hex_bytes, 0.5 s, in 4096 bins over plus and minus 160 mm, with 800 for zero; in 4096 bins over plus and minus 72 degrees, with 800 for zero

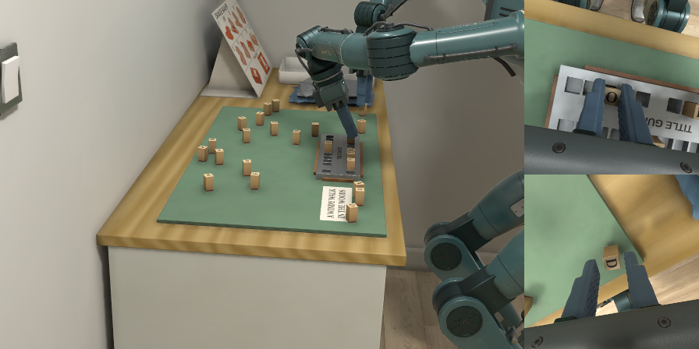R 263 512 1840, -1 100 -1, 47 1 88, 27. L 204 511 1583, 43 90 -5, -11 0 -99, 15. Base. Camera 562, 1 36 93, 100 -2 0

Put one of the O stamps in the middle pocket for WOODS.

8008038A080080080FE447D57FA870800800800C16800800800
